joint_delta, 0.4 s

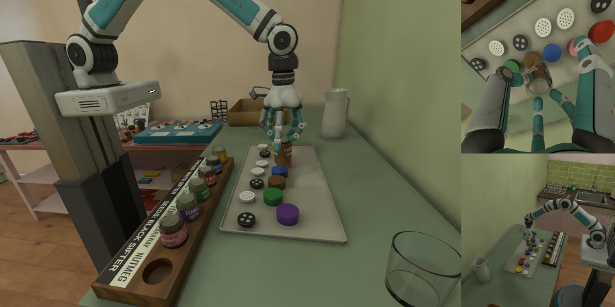R joints 8 48 82 0 49 -14, 679 -81 174, 0 0 -100, 99 12 0, 40, tips 0 -27 144, 89 -29 145, 17 24 145, -16 23 145, -97 -31 142. Torso joints 871. Base. Camera 646 -690 390, -19 90 -40, 98 17 -9

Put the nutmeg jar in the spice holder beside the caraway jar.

R586435592497475416486t500523487i500500500m487482489r512484490l497499498
